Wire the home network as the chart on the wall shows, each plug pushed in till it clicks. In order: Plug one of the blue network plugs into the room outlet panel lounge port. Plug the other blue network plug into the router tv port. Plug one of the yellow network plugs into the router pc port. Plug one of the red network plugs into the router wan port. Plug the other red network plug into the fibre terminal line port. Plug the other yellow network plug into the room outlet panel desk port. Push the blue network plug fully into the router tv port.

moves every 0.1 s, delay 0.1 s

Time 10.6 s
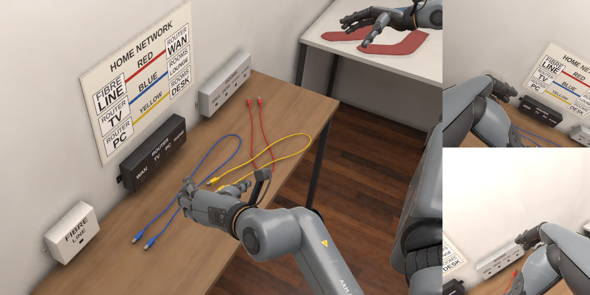C545 R597676540419553475472502596096t517487622i529606624m506607625r482607621e702712500 L499678400511549586599486495096t517513622i529394623m506393625r482393621e574678290

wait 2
Rr501490501
Rr504458495
Rr505436468
Rr504447448
Rr501474453
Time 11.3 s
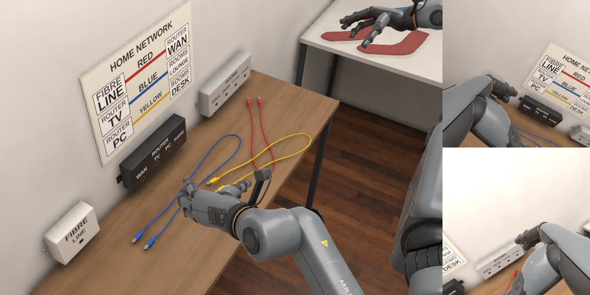C545 R597676540419553475472502596096t517487622i529606624m506607625r487553605e702712500 L499678400511549586599486495096t517513622i529394623m506393625r482393621e574678290

Rr500496474
Rr500500492
Rr500500497
B504500500
